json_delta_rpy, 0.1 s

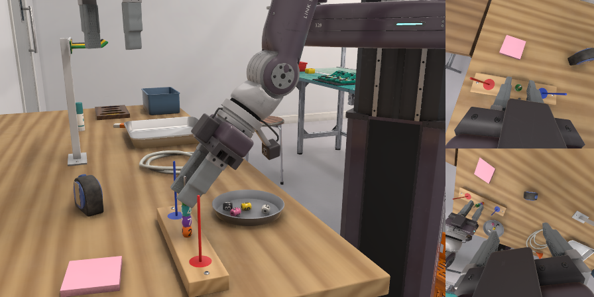R 452 -341 317, 0 0 -100, 0 -100 0, 94. L 496 -149 99, 51 -37 -77, -59 -81 0, 35. Camera 960 262 344, -78 -57 -28, -59 81 -1

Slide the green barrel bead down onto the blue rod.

{"left": {"position": {"x": 0.6, "y": -0.4, "z": -0.1}, "grip": 0.02}}
